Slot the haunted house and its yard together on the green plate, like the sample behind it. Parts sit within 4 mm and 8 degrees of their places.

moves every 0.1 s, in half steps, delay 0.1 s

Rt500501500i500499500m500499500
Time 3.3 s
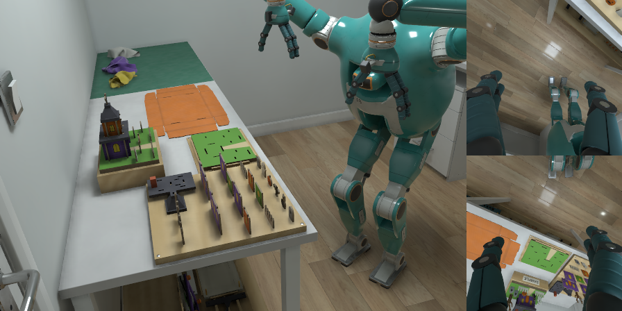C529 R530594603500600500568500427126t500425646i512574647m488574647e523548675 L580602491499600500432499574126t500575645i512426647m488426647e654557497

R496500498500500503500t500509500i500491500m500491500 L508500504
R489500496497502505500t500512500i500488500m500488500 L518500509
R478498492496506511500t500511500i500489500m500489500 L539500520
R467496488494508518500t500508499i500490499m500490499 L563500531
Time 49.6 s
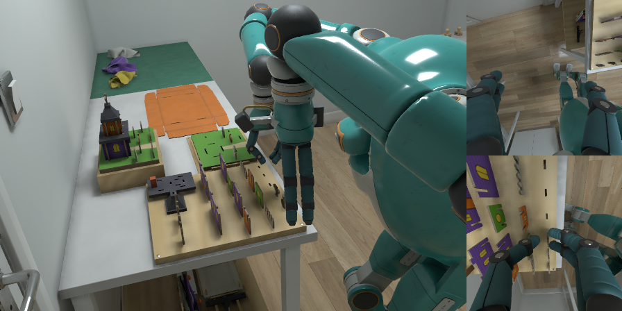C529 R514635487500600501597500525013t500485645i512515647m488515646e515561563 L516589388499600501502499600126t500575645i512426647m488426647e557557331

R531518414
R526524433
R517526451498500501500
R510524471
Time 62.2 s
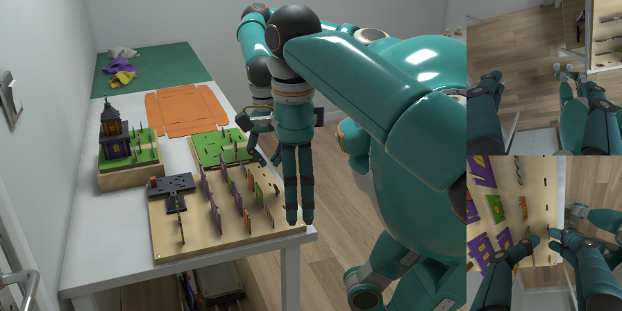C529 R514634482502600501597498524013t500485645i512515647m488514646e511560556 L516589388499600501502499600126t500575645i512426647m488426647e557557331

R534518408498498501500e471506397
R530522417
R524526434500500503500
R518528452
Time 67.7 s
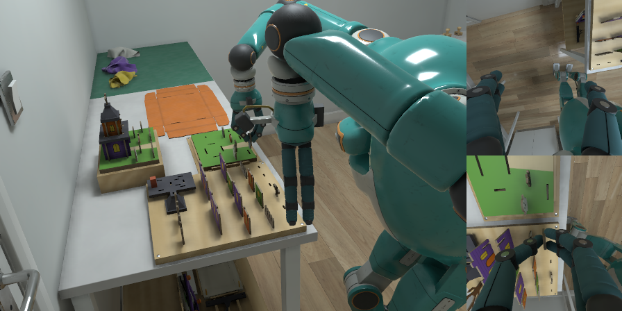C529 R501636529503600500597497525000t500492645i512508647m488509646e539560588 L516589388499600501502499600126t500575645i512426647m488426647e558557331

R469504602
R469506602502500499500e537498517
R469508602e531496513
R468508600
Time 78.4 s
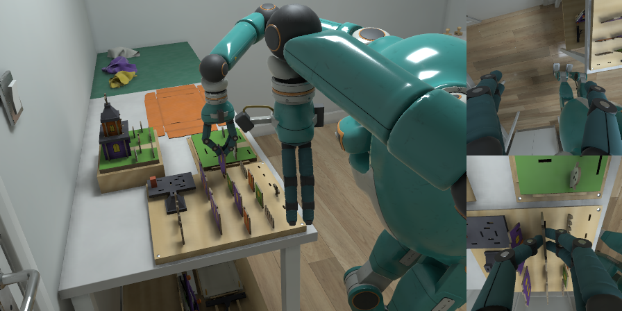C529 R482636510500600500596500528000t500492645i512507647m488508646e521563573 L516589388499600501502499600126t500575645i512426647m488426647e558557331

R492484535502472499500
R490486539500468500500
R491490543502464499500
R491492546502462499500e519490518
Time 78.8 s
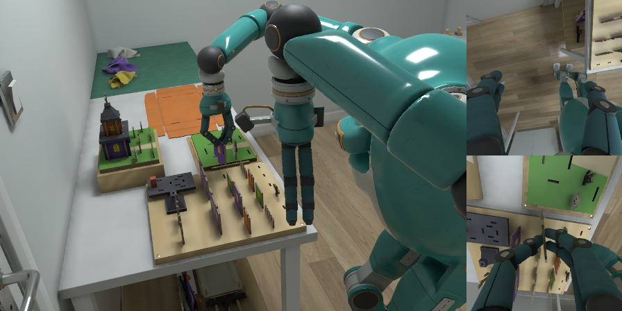C529 R480633518500600501588500548000t500492645i512507647m488508646e525562576 L516589388499600501502499600126t500575645i512426647m488426647e558557331

R489492544502462499500e519492518
R488494543500462500500
R488496543500462500500
R489498544502462499500
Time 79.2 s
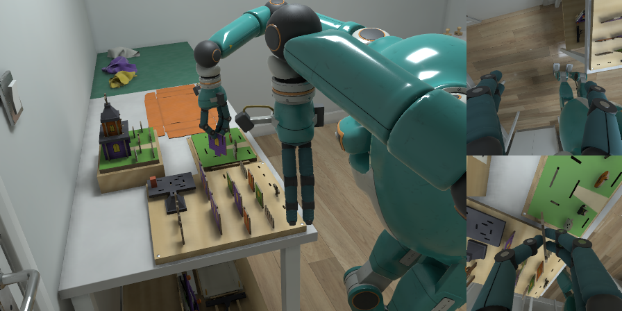C529 R478632527501600501571498571000t500492645i512507647m488508646e529561580 L516589388499600501502499600126t500575645i512426647m488426647e558557331

R492498545502462499500
R491498543502464499500
R489500544503462500500
R489502544501462502500
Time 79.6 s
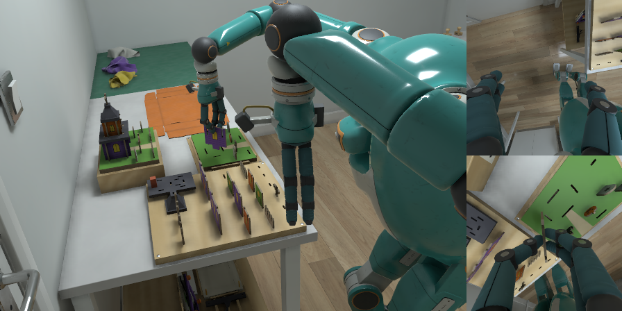C529 R475631538501600503545497589000t500492645i512507647m488508646e533562584 L516589388499600501502499600126t500575645i512426647m488426647e558557331

R489502544500462500500
R489502544502462499500
R491504543503464500500
R491504543501464502500
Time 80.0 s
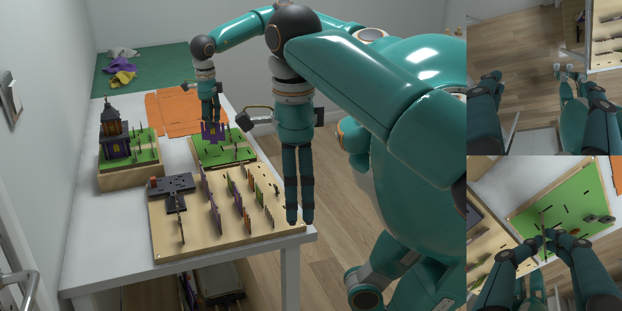C529 R474632547501600504522496597000t500492645i512507647m488508646e535563585 L516589388499600501502499600126t500575645i512426647m488426647e558557331

R489506544501462502500
R490508542503464500500
R492510538503468500500
R492510532500472500500
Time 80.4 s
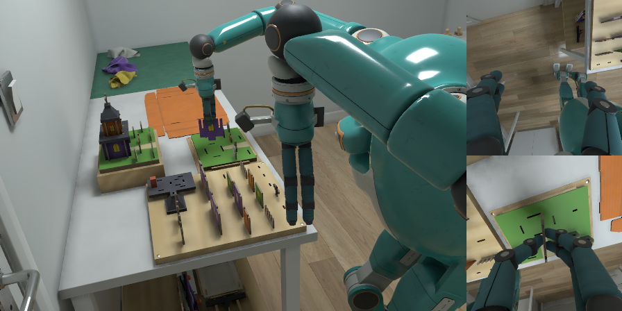C529 R471633556500600505496495600000t500492645i512507647m488508646e537564588 L516589388499600501502499600126t500575645i512426647m488426647e558557331

R494510528500476500500
R495512522501480502500e501498502
R497512518501486502500
R499512511500490500500
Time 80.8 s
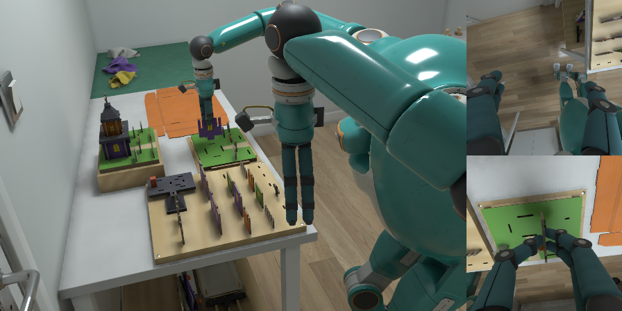C529 R470636561499600505479495598000t500492645i512507647m488508646e539564589 L516589388499600501502499600126t500575645i512426647m488426647e558557331

R499510506
hold
hold
hold
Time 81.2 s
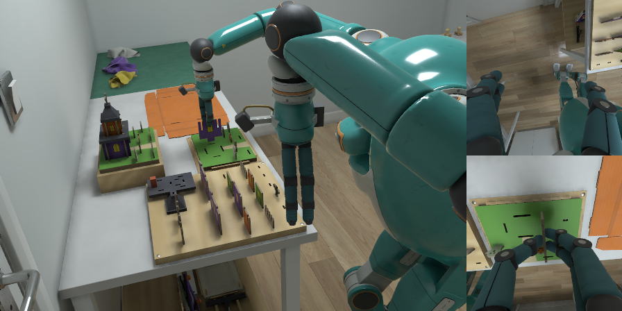C529 R470638562499600505476495597000t500492645i512507647m488508646e539565589 L516589388499600501502499600126t500575645i512426647m488426647e558557331

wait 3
Rt500518491m500485493
hold
hold
R497502500
R497506500502500499500
R499508498
R499508498502500499500
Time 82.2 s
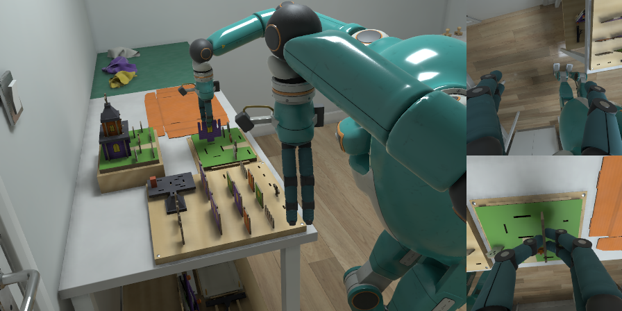C529 R470638562499600505476495597000t500492645i512507647m488508646e538565588 L516589388499600501502499600126t500575645i512426647m488426647e557557331

R499506498502502499500
R500506500
R500506500
R500506500
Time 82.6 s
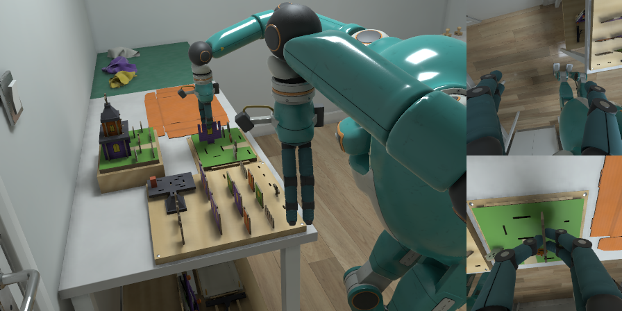C529 R470640562500600506477494597000t500492645i512507647m488508646e537566588 L516589388499600501502499600126t500575645i512426647m488426647e557557331

R500506500
R500506500
R500506500
R500504500
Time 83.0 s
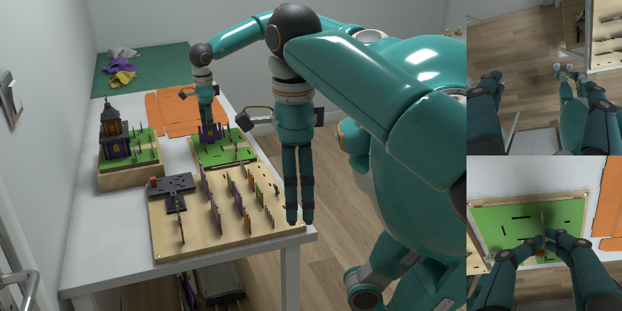C529 R470641562500600506477494597000t500492645i512507647m488508646e537566588 L516589388499600501502499600126t500575645i512426647m488426647e557557331

hold
R499502498
hold
hold
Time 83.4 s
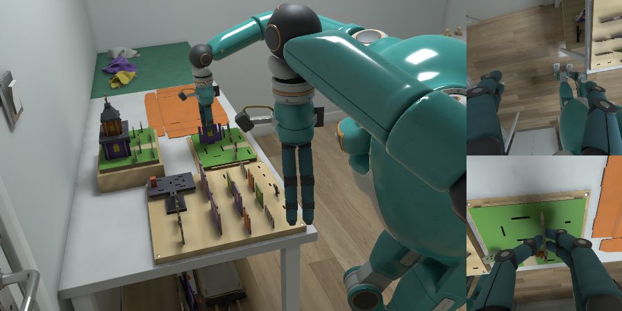C529 R470642562500600506477494597000t500492645i512507647m488508646e537567588 L516589388499600501502499600126t500575645i512426647m488426647e557557331

hold
R501504502
R501510502
R500512500
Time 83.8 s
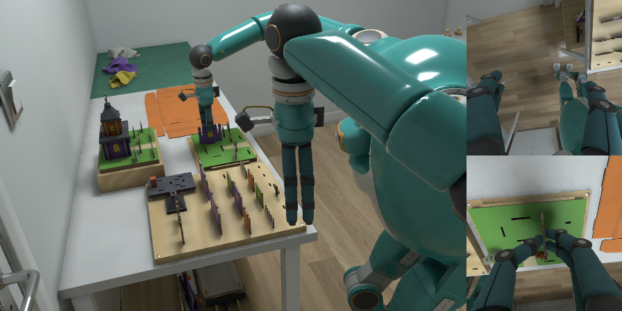C529 R470642562500600506477494597000t500492645i512507647m488508646e537567588 L516589388499600501502499600126t500575645i512426647m488426647e558557331

R500510500t500513494i500489495m500489495
Rt500505498i500496498m500496498
Rt500499500i500501500m500501500
Rt500498500i500502500m500502500
Rt500497500i500503500m500503500
